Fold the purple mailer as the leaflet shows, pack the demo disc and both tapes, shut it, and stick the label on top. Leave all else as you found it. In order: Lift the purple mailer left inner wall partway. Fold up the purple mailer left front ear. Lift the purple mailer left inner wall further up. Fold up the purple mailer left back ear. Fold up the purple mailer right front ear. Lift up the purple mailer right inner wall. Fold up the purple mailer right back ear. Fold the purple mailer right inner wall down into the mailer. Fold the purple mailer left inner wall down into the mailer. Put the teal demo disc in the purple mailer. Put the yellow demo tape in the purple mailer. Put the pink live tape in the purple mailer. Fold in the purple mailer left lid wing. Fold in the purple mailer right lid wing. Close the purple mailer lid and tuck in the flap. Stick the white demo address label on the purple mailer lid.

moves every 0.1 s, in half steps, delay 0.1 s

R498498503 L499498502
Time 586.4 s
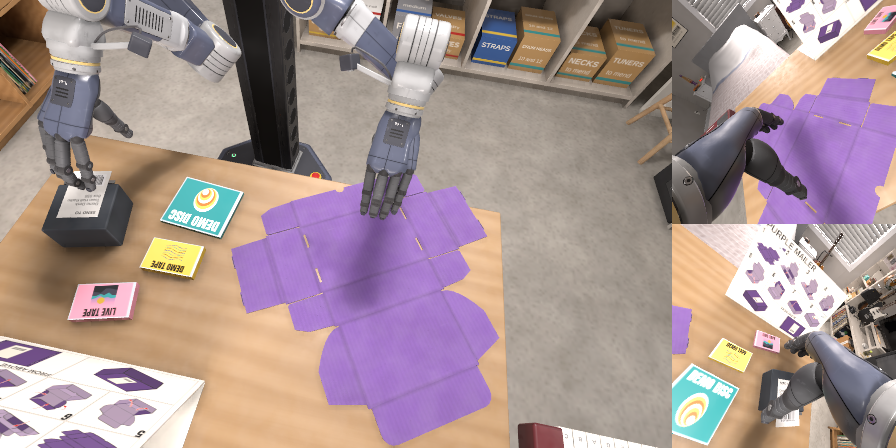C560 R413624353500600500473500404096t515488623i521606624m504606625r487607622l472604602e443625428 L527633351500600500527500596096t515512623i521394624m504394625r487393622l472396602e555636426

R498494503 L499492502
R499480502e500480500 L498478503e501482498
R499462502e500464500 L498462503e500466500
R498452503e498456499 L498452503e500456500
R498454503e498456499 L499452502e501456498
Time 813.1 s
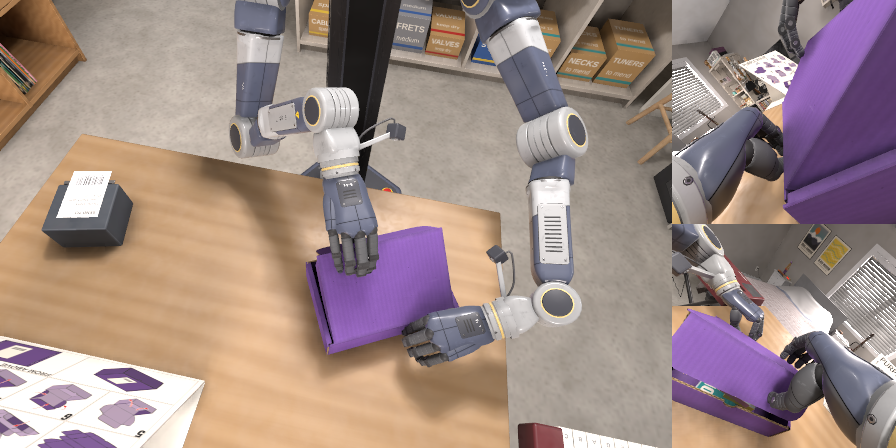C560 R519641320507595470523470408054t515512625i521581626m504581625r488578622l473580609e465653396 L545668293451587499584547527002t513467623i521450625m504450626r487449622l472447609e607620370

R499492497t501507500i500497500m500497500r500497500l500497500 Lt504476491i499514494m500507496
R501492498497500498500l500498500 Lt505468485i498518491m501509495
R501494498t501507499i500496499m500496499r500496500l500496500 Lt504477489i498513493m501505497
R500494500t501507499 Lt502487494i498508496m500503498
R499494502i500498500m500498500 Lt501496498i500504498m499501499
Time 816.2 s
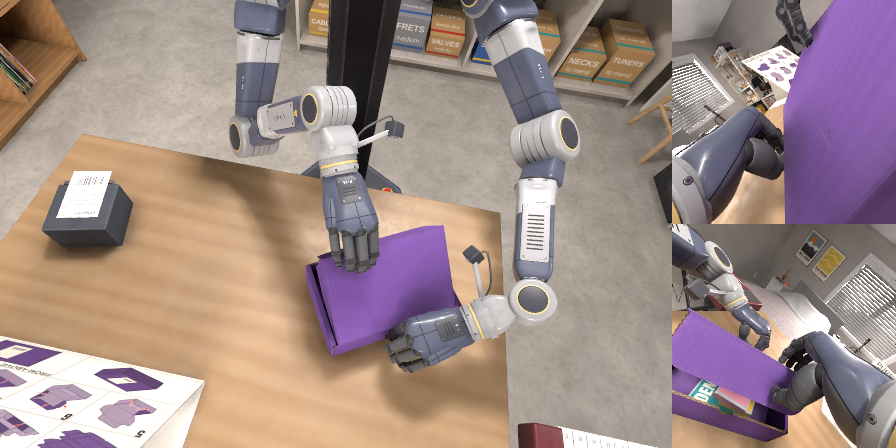C560 R519639319509594467526466410038t515519624i521572625m504572624r488573621l473570609e465654398 L536668290452588496582547532000t513458620i522455624m504452624r487449622l472447609e604621370

R501512503492494498500 Lt503487494i499506496m500504498
R501514503492496498500t500507499l500499500 Lt503496498i503504498m499502499
R500516504490498497500t500507499 Lt502505501i504500501m499500500
R499518506489500496500 Lt501509503i501497502m500499501
R498516508486500496500 Lt500508502
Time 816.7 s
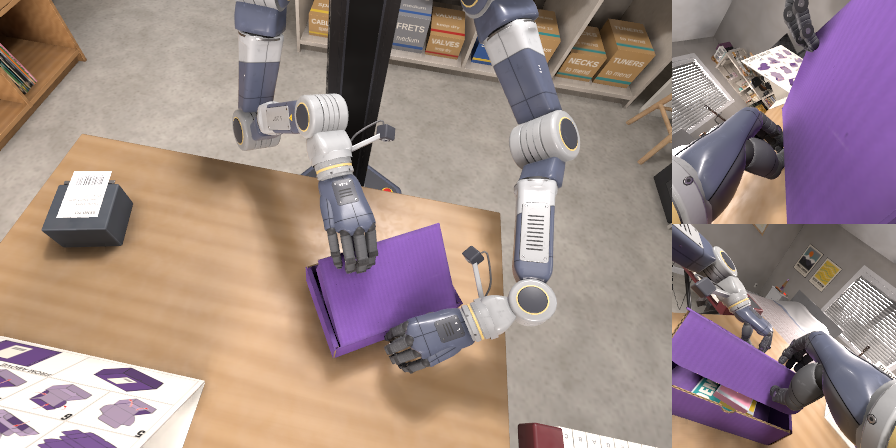C560 R519642320513591459527457414036t515520624i521571625m504571625r488573621l473569609e465657408 L536668290452588496582547532000t513461621i522452625m504451625r487449622l472447609e604622370

R499512506489500498500
L497498505t502489496i500504498m500503498
R500504500498500499500 Lt504475490i499511494m501507496
Lt505471486i498514492m501508495
Lt503482492i498507496m501505497
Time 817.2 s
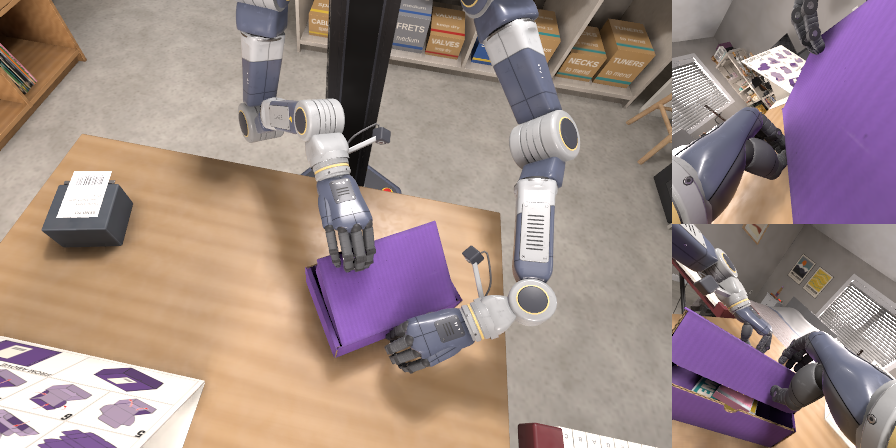C560 R519644321514588455527453416035t514520624i521571625m504571625r488573621l473569609e466659414 L536668290452588496582547532000t513456619i523458623m504452624r487449622l472447609e604621370

Lt502493497i499500499m500503498
Lt502503500i500497501m500502499
Lt500511503i499493503m500499501
hold
R500506500498500499500
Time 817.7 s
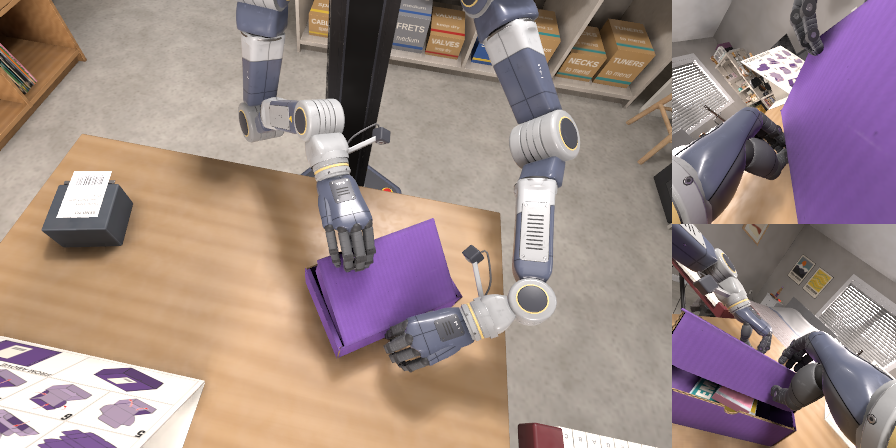C560 R519644321514588455527453416035t514521624i521571625m504571625r488573621l473569609e466659414 L536668290452588496582547532000t513463621i522452625m504450625r487449622l472447609e604622370

R499512502493500496500 Lt501497500i500501500m500502499
R500518504490500494500 Lt503482493i499509496m500506497
R500520504489500496500 Lt505470486i498515492m501509495
R500522504487500495500 Lt504477489i498513493m501506496
R499522506485500494500 Lt503488495i499507497m501503498
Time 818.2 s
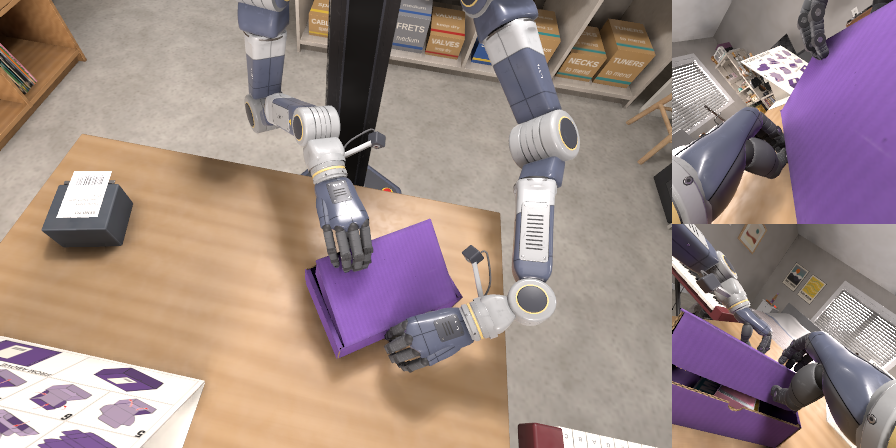C560 R519647321517583447525444421035t514521624i521571625m504572625r488573621l473569609e470660427 L536668290452588496582547532000t512456619i518452624m504452624r487449622l472447609e604622370

R498520508485500494500 Lt503497499i504504499m500502499
R497518510487500495500 Lt502506501i505500500m500500501
R496514507489502496500 Lt500510502i501497501m500499501
R498508503
R500504500t503506499m500497499
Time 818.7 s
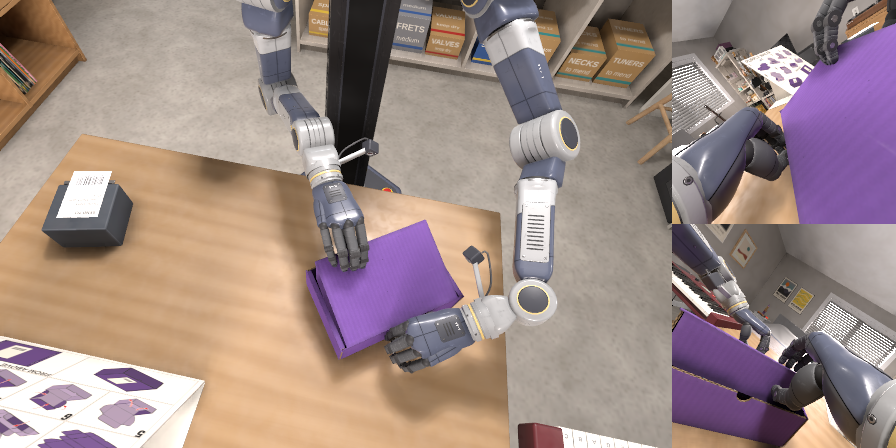C560 R518651323520576439522436427035t514521624i521571625m504572625r488573621l473569609e475660439 L537668290452588496582547532000t513464621i522452625m504450625r487449622l472447609e604621370

Lt502489497i500504498m500503498
Rt503506500 Lt504475491i499512495m500507496
Lt505471486i498515492m501508495
Lt504480490i496510494m501506496
Lt502491496i498503499m501504498
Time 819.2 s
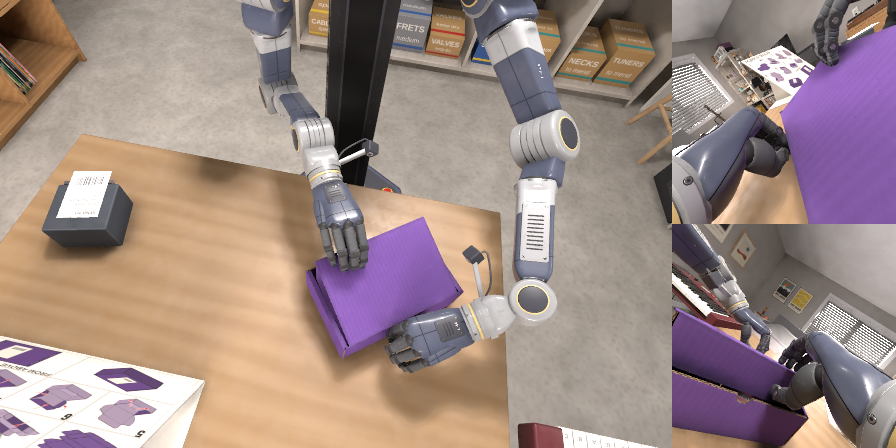C560 R518651323520576439522436427034t515522624i521571625m504571625r488573621l473569609e475660439 L536668290452587496582547532000t512454618i520455623m504450625r487449622l472447609e604622370

R500504500498500499500 Lt502500500i502501500m500503499
R498508503495500497500t501505499 Lt502508502i503496502m500501500
R497510505498500499500 Lt500512503i501494502
R496508507510500503500 Lm500499500
R494504506521498508500
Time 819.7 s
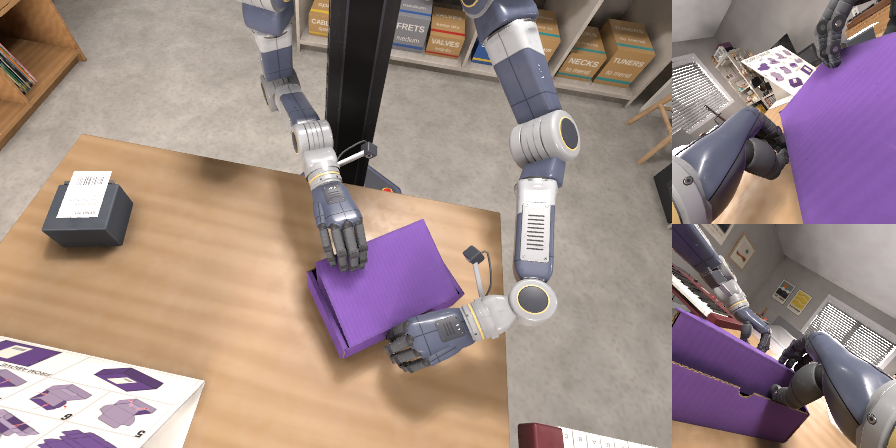C560 R518652323520577440522437426036t515521624i521571625m504572625r488573621l473569609e476659441 L537668290452588496582547532000t512463621i522453625m503450625r487449622l472447609e604622370

R494502506529498510500 Lt501497499i500499500m501501499
R494502506532500512500 Lt503482493i499508497m501505498
R495504504534500513500m500495499 Lt505470486i498514493m501509496
R498508503535500512500t500505500i500497500m500496500l500499500 Li498514493
R498510503533500511500t500504500e466486405 Lt503485493i500510495m501505497
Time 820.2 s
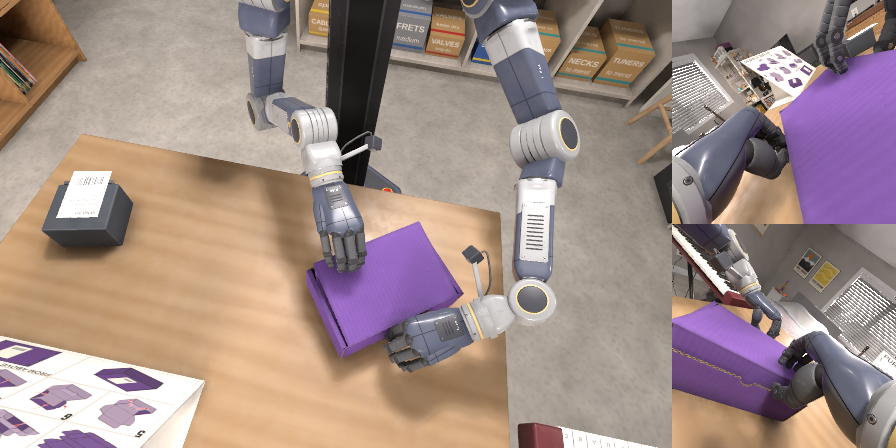C560 R517654325511593465529464411030t516525624i521570625m504571625r488572621l473569609e468660420 L536668290452587496582547532000t511456619i517453624m503451625r487449622l472447609e604622370

R498512503530500509500e473482421 Lt504493497i504506498m501503498
R498518503525502508500t500503499m500499499l500503500 Lt502502500i502500500m501501499
R501518503516500505500i500498500m500496500l500496500 Lt500510503i498493503m500499501
R501514503t500499500i500501500m500499500l500499500
R499510502502500501500t500497501m500502501l500505500 Li500497501
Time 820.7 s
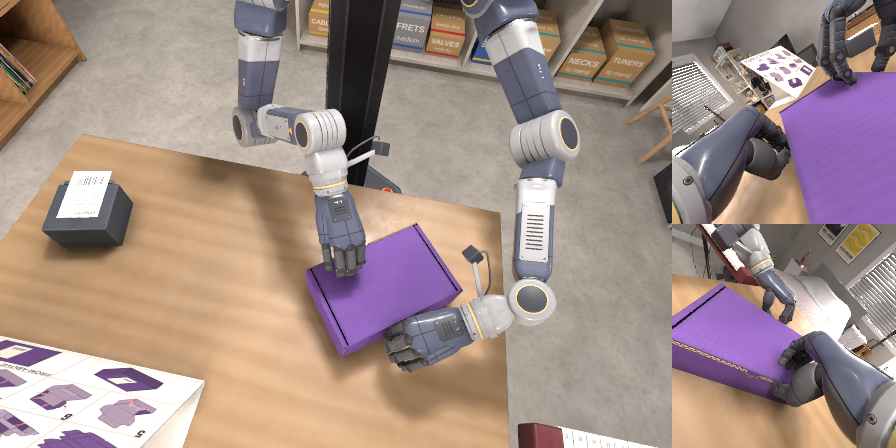C560 R516658326506598483530482406025t515529623i521569625m504568625r488572621l473567609e464657408 L536668290452588496582547532000t513463621i523450626m504450625r487449622l472447609e604621370

Ri500499500m500499500l500498500 Lt501497500i499503499m500502499
Lt503482494i499511496m500506497
Ri500499500 Lt505471487i498517492m501509495
Lt504477489i498513493m501507496
Rm500499500l500499500 Lt503488495i499508496m501504498
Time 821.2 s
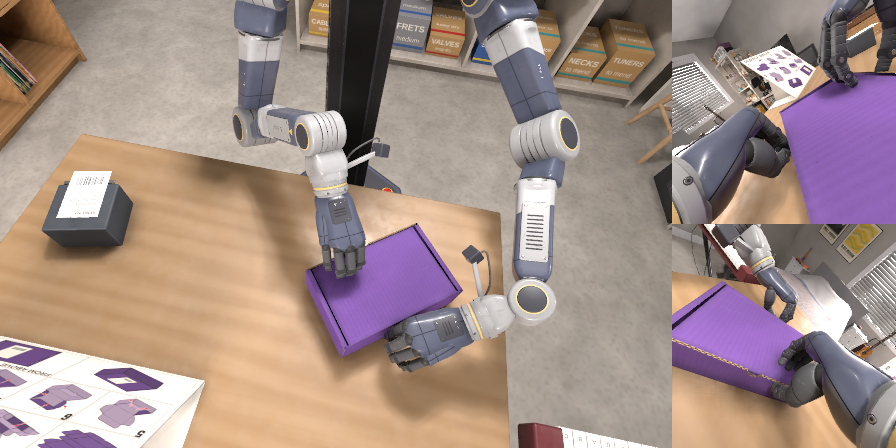C560 R516659326505598483530482406028t515525624i521569625m504567625r488572621l473565609e464657408 L536668290452588496582547532000t511456620i517451625m504452625r487449622l472447609e604621370

Lt503497498i505505498m500502499
R495490504 L508494502500496500500t502506501i505500500m500499500
R488466512 L521486503500486500500t500510502i500497501
R472446516498500499500 L533476503500482500500e550502525
R450442521494500499500m500501500r500498500l500503500 L536466505500482500500
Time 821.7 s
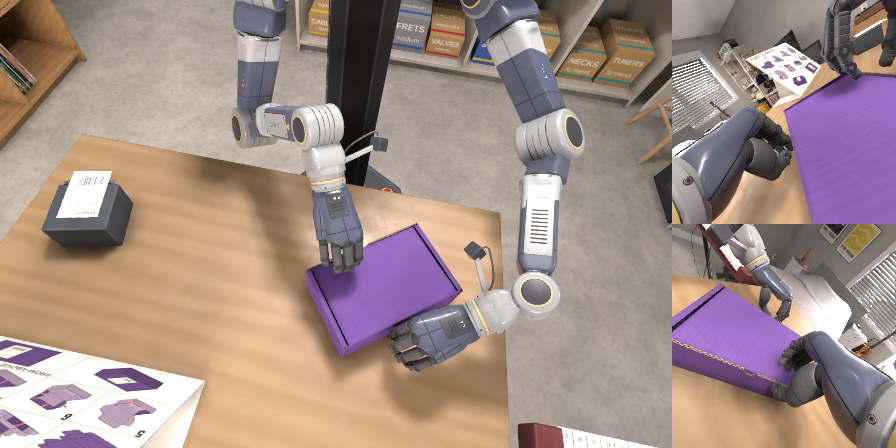C560 R513652328505598483530482406027t515525624i521569625m504566625r488572621l473565609e463657407 L540665290452588492579547539000t513464621i523450625m504451625r487449622l472447609e611622374

R430458528490500497500m500502500r500497500l500505500 L534452509500486500500t502489497i499506498m500503499
R412484538486500496500r500497500l500506500 L534432513t504475490i498514494m500506497
R403500545484502495500 L533424522501500494500t503480492i498510495m500504497r500498500l500499500e546460509
R401504548481502496500 L529434534505502484500t501499500i498497500m500492501r500491500l499492501e548444505
R402506546481502496500 L523452544507500472500t500518504i498481503m500482502r500483501l499485501e548432505
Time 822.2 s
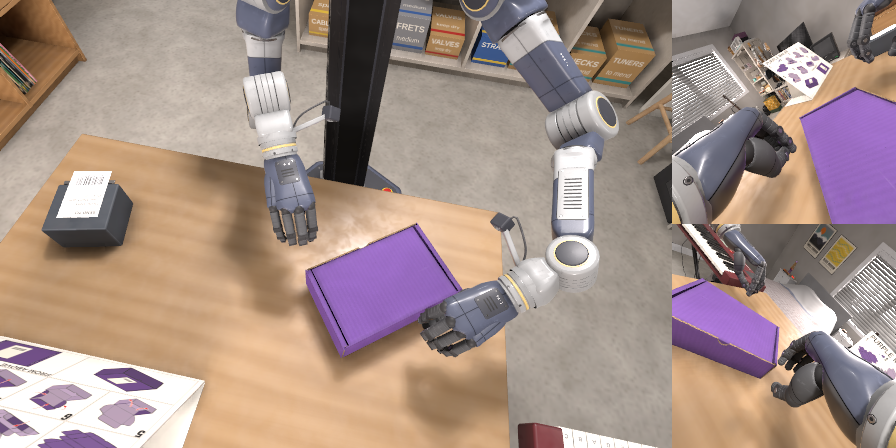C560 R490648337509595470528468409028t515525624i521569625m504568625r488569621l473571609e473660432 L550649295458590491580542544000t514454618i523453624m503450624r487446622l472445609e625614379

R401508545481502496500 L518468555511500462500t500524505i499476503r500487500l500483500e543420502
R401508545481500496500 L514476562514502457500i500481502m501487501r500491499e533408499
R401510545481500496500 L512480565513502454500i499490500m501493500r500495499e520400493
R401510545481500496500 L512480565513500454500
R401508545482502494500 L511482567513500454500i499500499
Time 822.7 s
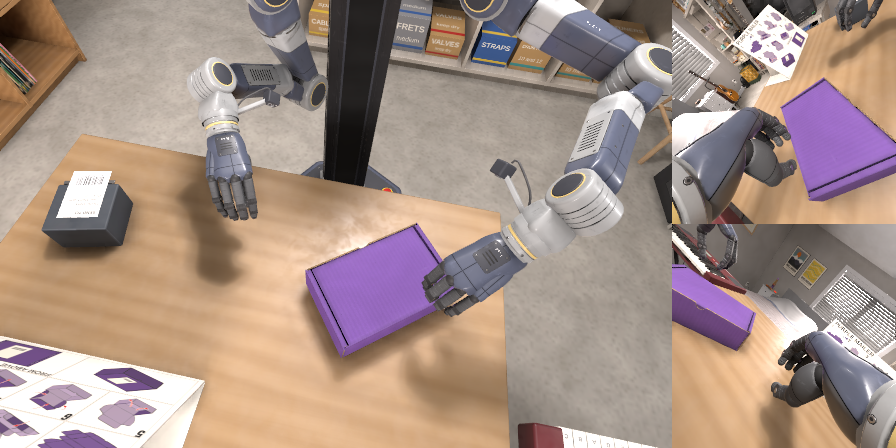C560 R463650349513587453525451416028t515525624i521569625m504568625r488569621l473571609e492657441 L556643311496600501589503546033t514477623i522429626m504431626r487430621l472428609e633589379

R402506546482502494500 L509486552512500465500t500500501
R402506546481500496500 L503492525506500482500
R402508546481500496500 Lt501498501
R401508545484500495500
R402508544484500495500 Lt501499500
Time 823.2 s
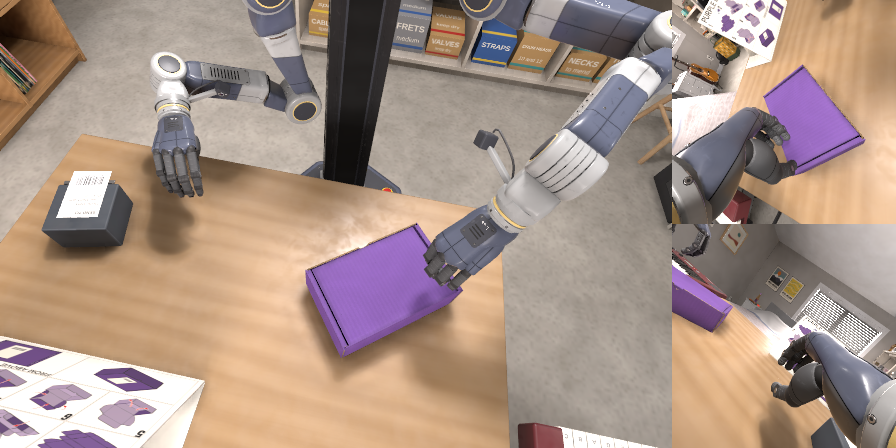C560 R436651361516577438521436426028t515525624i521569625m504568625r488569621l473571609e485660431 L558641318513599506588486546031t515476624i521430626m504430626r487430621l472428609e632581377

R402508544482500494500 L499498502
R402508546482502494500
R402506546481502496500
R403508545481502496500
R403508545482502494500e414486493
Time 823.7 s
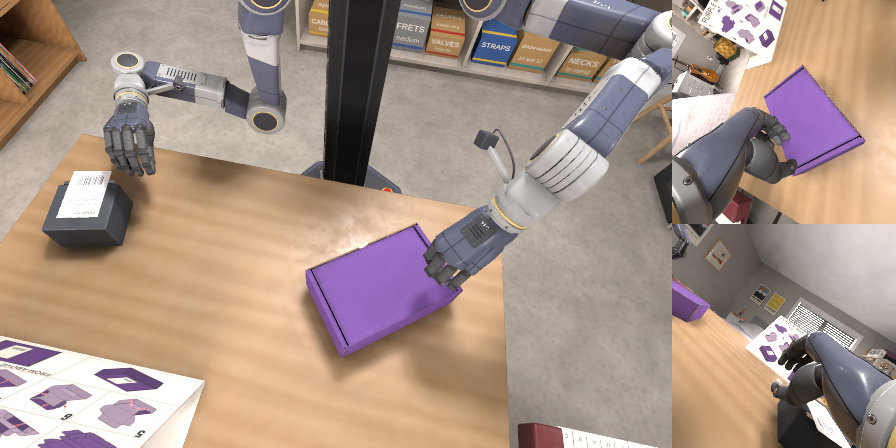C560 R409653373519564425517423439028t515525624i521569625m504568625r488569621l473571609e464660424 L558641318512599506588486546031t515476624i521430626m504430626r487430621l472428609e632581377

R403508545484500495500
R402508546484500495500
R403508545482502494500
R404508543481502496500e407460526
R428506534488502497500e428464534
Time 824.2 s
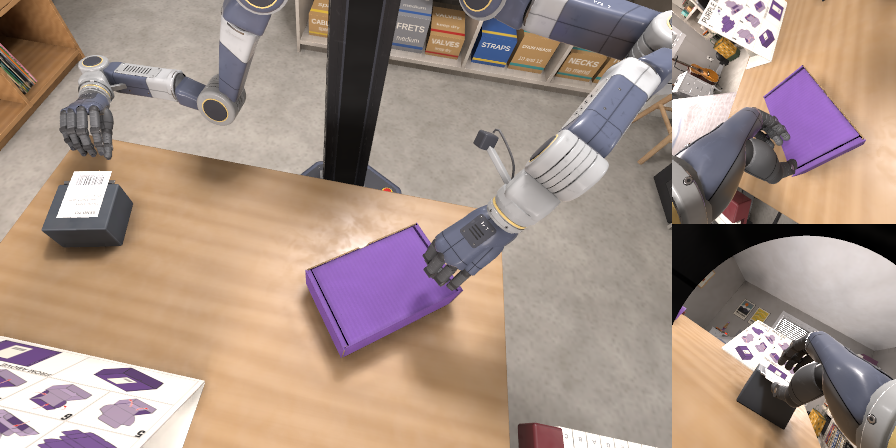C560 R383654384522548415512412453028t515525624i521569625m504568625r488569621l473571609e438651426 L557641318512599506588486546031t515476624i521430626m504430626r487430621l472428609e632581377

R467502520
R495500504
hold
hold
hold
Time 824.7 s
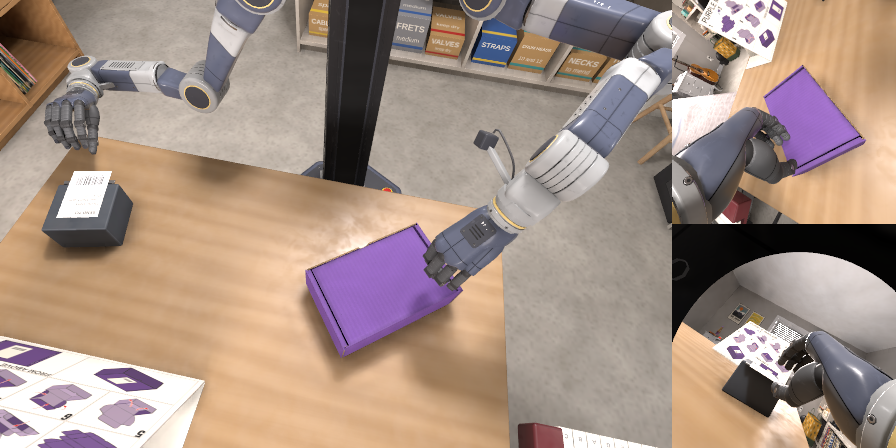C560 R378655386521547414511412454028t515525624i521569625m504568625r488569621l473571609e434649428 L557641318513599506588486546031t515476624i521430626m504430626r487430621l472428609e632581377

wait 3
R503498502 L503500502
hold
hold
R502500501
hold
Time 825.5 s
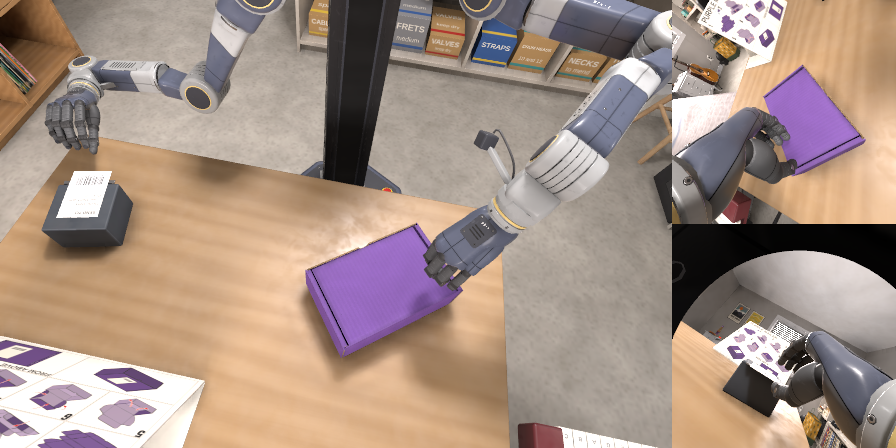C560 R378655386521547414511412454028t515525624i521569625m504568625r488569621l473571609e434649428 L558641318513599506588486546031t515476624i521430626m504430626r487430621l472428609e632581377

R502502497
R507514481
R512526465
R512522456
R512512456t500504500i500496500m500497500r500496500l500496500
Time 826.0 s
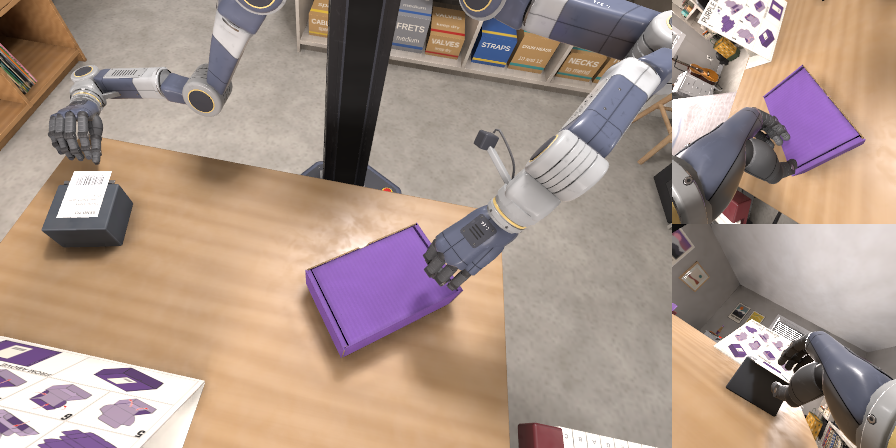C560 R380659379521547414511412454028t515525624i521569625m504568625r488569621l473571609e436650426 L558641318513599506588486546031t515476624i521430626m504430626r487430621l472428609e632581377

R513504459i500495500m500496500l500495500
R510498464t500504500i500495500m500496500r500495500l500495500
R506498478t500504500i500495500m500496500r500495500l500495500
R503498495i500495500m500496500r500495500l500494500
Rt500503500i500495500m500496500r500495500l500494500
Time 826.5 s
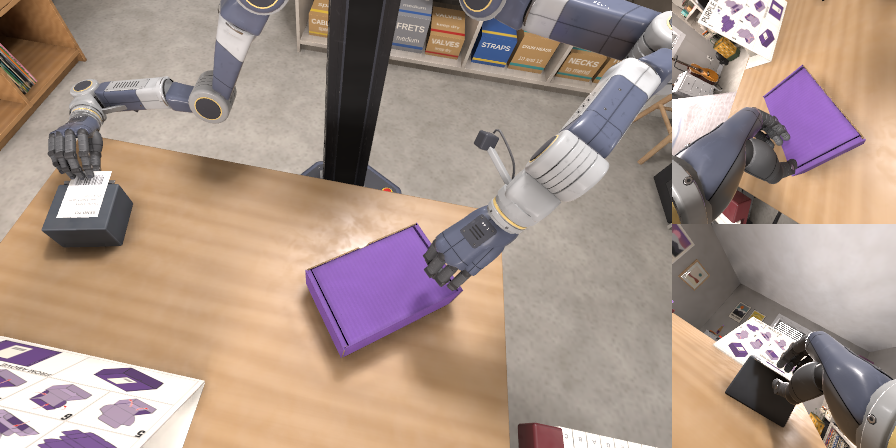C560 R382660371521547414511412454015t515531624i521561626m504562625r488562621l472563610e439652423 L558641318513599506588486546031t515476624i521430626m504430626r487430621l472428609e632581377

Rt500504500i500495500m500496500r500495500l500494500
Ri500495500m500496500r500495500l500494500
Rt500504500i500494500m500496500r500495500l500494500
Rt500504500i500494500m500496500r500495500
Rt500504500i500499499m500496500r500495500
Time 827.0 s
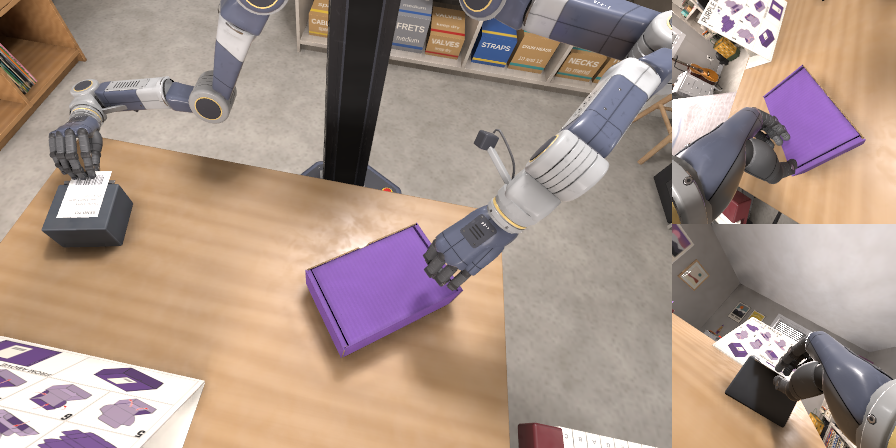C560 R382660372521547414511412454003t516537624i521554626m504556625r488554622l472554610e439651423 L558641318513599506588486546031t515476624i521430626m504430626r487430621l472428609e632581377

Rt499504500i500500499m500496500
Rt500501500i500498499m500498500l500499500
Rt500507497i500493498m500499499l500496500
Rt501513495i499489497m500498498r500497499
Rt502518493i499488496m500496498
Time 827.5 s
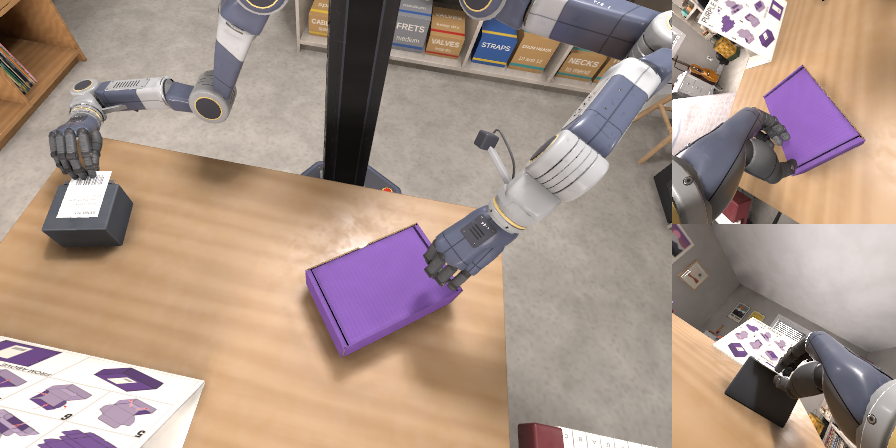C560 R382660372521547414511412454000t515538624i521553626m504554625r488552622l472550610e439651423 L558641318513599506588486546031t515476624i521430626m504430626r487430621l472428609e632581377

Rt502516494m500496498r500497498
Rr501496498
hold
R502500501r501497499
R502484501t501514495
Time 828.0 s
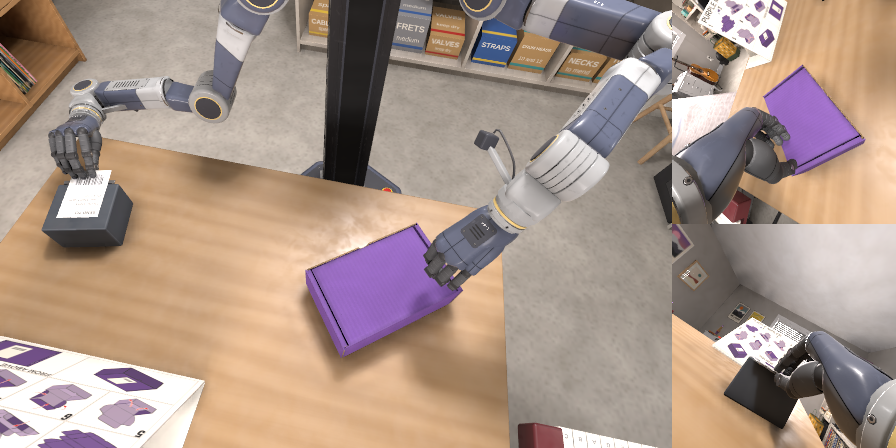C560 R382659372521547414511412455000t516540624i522552626m504553624r488551621l472549610e439651423 L558641318513599506588486546031t515476624i521430626m504430626r487430621l472428609e632581377

R502466501
R502454501
R501448503
R501442503
R501434503
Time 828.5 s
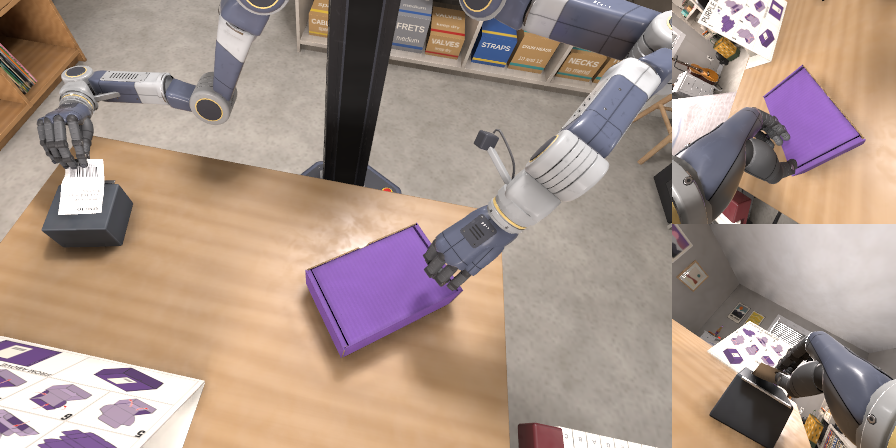C560 R382647371521547414511412454000t515541623i522551626m504553624r488548621l472549610e439652422 L558641318513599506588486546031t515476624i521430626m504430626r487430621l472428609e632581377

R504432500
R510434499
R524444496498498499500e509504501
R539456489e522512502
R563476480498496499500
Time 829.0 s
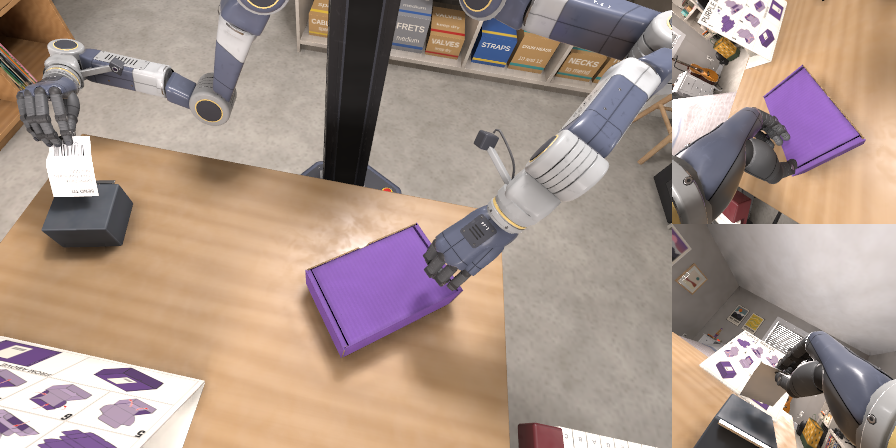C560 R387632370522547415511412454000t515541623i522551626m504553624r488548621l472549610e441652422 L558641318513599506588486546031t515476624i521430626m504430626r487430621l472428609e632581377

R585492471499492502500
R596500469499492502500
R598502468498492499500
R601504467498492499500
R601504467498492499500
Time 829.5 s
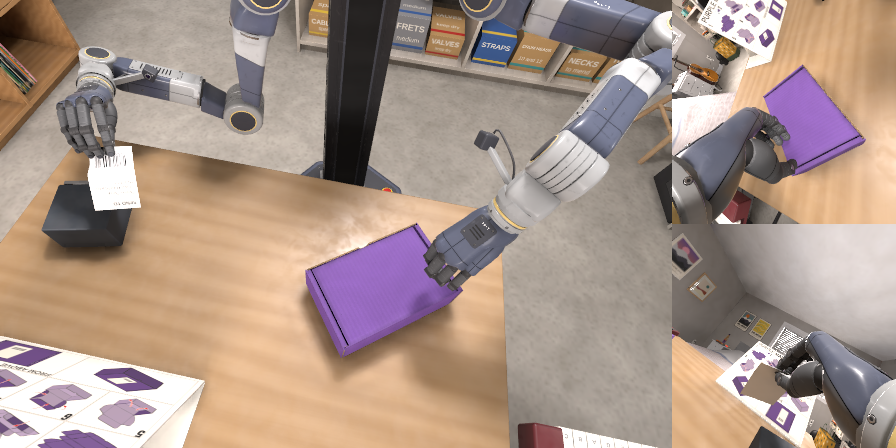C560 R412631361527547416515412455000t515541623i522551626m504553624r488548621l472549610e460659422 L558641318513599506588486546031t515476624i521430626m504430626r487430621l472428609e632581377

R601504467500492500500
R599504466500492500500
R599504466498492499500
R599504466498492499500
R598504468500494500500
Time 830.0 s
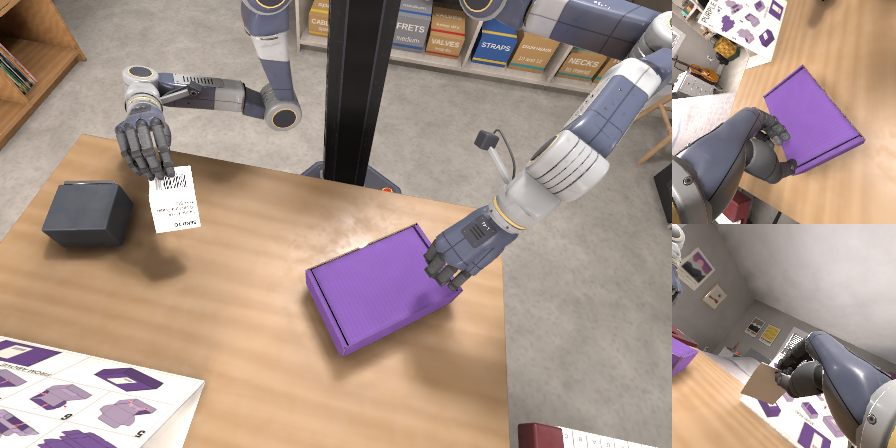C560 R440633351533547418518412456000t515541623i522551626m504553624r488548621l472549610e480660430 L558641318513599506588486546031t515476624i521430626m504430626r487430621l472428609e632581377

R598504468500494500500
R598504468498492499500
R598504468498492499500
R599504466500492500500t502512496i498489496m500496498e535486535
R599504466499492502500
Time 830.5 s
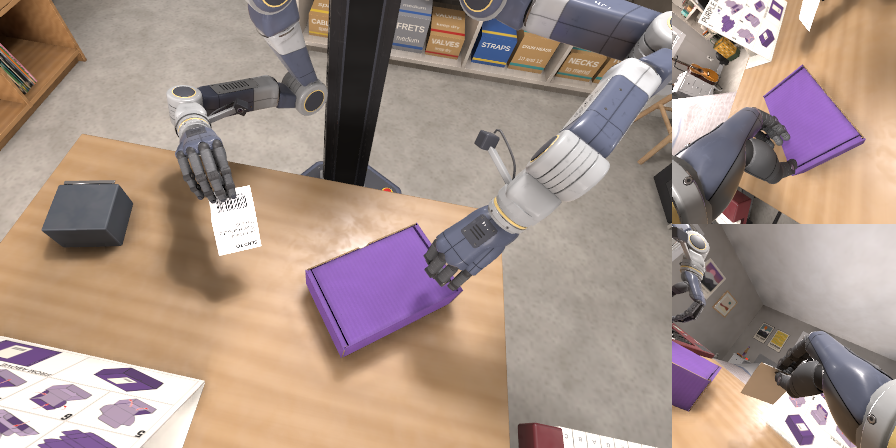C560 R468634342539547421521412458000t515541623i521551626m504553624r488548621l472549610e492657441 L558641318513599506588486546031t515476624i521430626m504430626r487430621l472428609e632581377

R597504467500494500500
R598504468500494500500
R598506468498494499500
R598506468498492499500
R599506466500492500500
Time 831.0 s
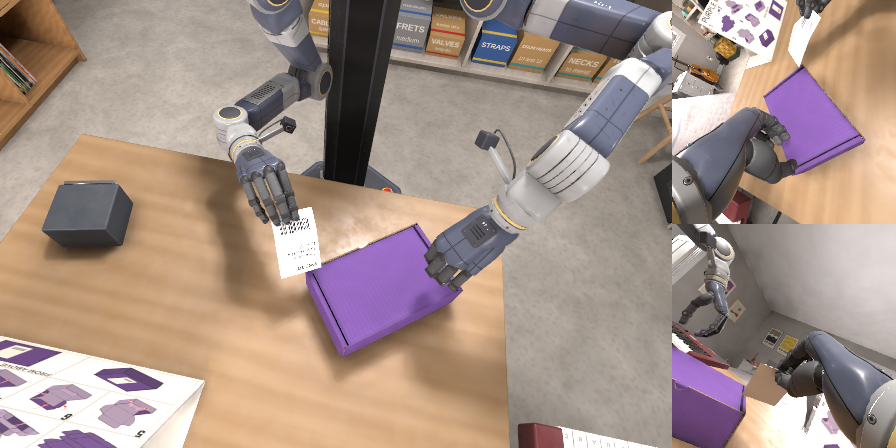C560 R496635332544547424523412459000t515541624i520551626m504553624r488548621l472549610e493655448 L558641318512599506588486546031t515476624i521430626m504430626r487430621l472428609e632581377

R598504465500492500500
R598504465500494500500
R598504465500494500500
R597506467500492500500
R588506469498494499500 L499498502
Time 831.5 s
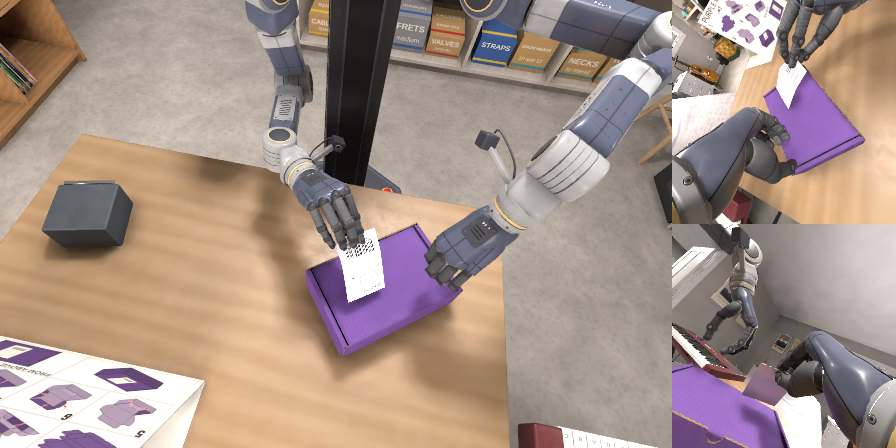C560 R523637323550547427526412461000t515541624i520551626m504553624r488548621l472549610e481659442 L558641318512599506588486546031t515476624i521430626m504430626r487430621l472428609e632581377

R553502481497496501500
R517500494
R500500500500500500500
hold
hold
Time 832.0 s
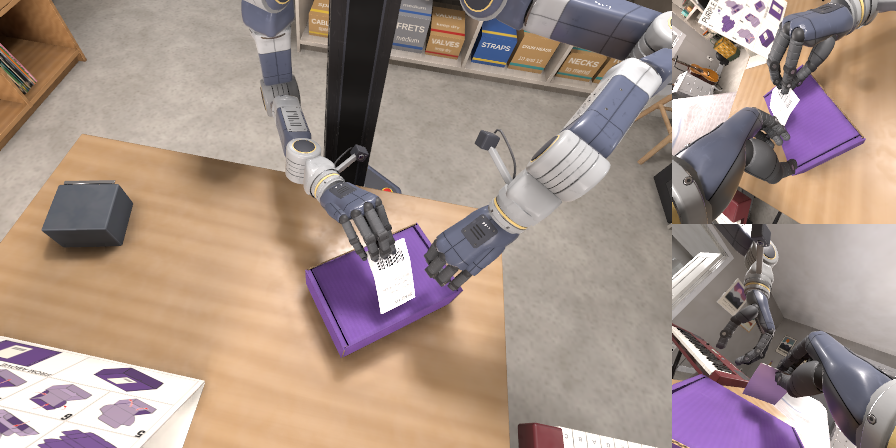C560 R531637320551547428527412462000t515541624i520551626m504553624r488548621l472549610e476660437 L558641318512599506588486546031t515476624i521430626m504430626r487430621l472428609e632581378

hold
hold
R496498502
R495498501
hold
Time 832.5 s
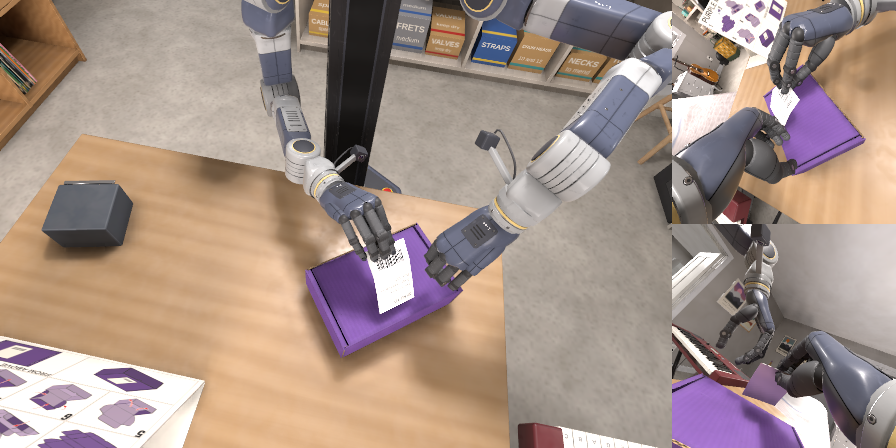C560 R530637320551547428527412462000t515541624i520551626m504553624r488548621l472549610e476660437 L558641318512599506588486546031t515476624i521430626m504430626r487430621l472428609e632581377

hold
R497500501
hold
R498502503
R499516506
R499534509
R500542512500502500500e525496524
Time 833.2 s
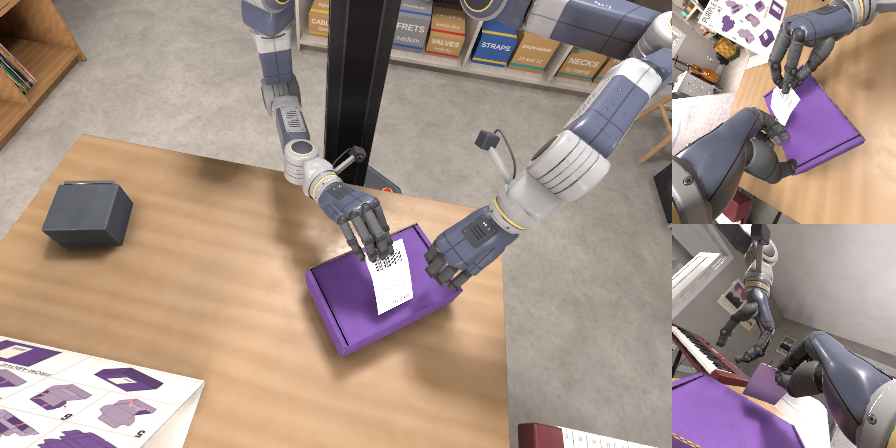C560 R530640321551547428527412462000t515541624i520551626m504553624r488548621l472549610e478659439 L558641318512599506588486546031t515476624i521430626m504430626r487430621l472428609e632581377

R500542512t502509497i500492497m501497499e528494524
R501538510t501503499i500497499m500499500
R499534509t500499500i500501500m500501500r500501500l500501500
R499520506t500498500i499502500m499502500r500503500l500503500
R498506503t500497500i500503500m500504500r500504500l500504500
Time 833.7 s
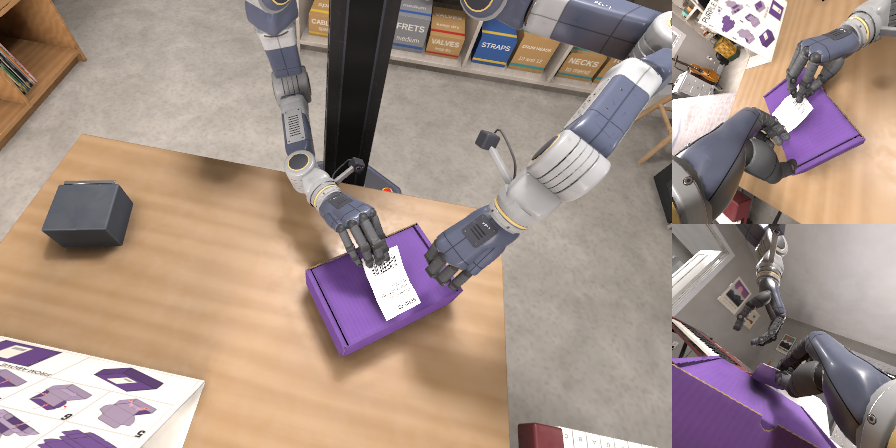C560 R530650323550547427527412462000t515540624i521552626m504554625r488549620l473550610e483658444 L558641318512599506588486546031t515476624i521430626m504430626r487430621l472428609e632581377

Rt500496500i500505500m500505500r500505500l500505500
Rt500486500i500513499m500512500r500510500l500515500 L493502500
Rt500482500i500514499r500516501l500514500 L462516489e471502474
Rt500483500i500511500l500510500 L429532479e450508456
Rt500488500m500503501r499508501l500507500 L421540476
